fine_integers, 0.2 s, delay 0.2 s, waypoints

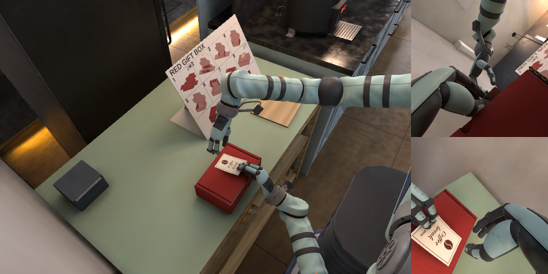R 552 92 146, 0 0 -100, 4 100 0, 21, tips 13 23 104, 18 56 105, 3 57 105. L 479 86 88, 99 3 -17, -17 -5 -98, 0, tips 13 -35 104, 17 -44 105, 3 -45 104. Base. Camera 232 505 853, 42 -46 -78, -80 -60 -7
55181,9225,14610,554,31376,-39,2141,1277,2250,10413,1754,5642,10513,350,5660,10497,47854,8647,8794,-13845,12834,-11341,0,1350,-3548,10367,1731,-4431,10460,334,-4494,10400,0,0,0

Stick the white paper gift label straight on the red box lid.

54389,9008,11045,554,31379,-40,2147,1290,2239,10414,1753,5549,10502,350,5588,10501,47901,8654,8714,-13775,12816,-11393,0,1410,-4085,10127,1715,-3752,10248,375,-4205,10346,8,-118,0
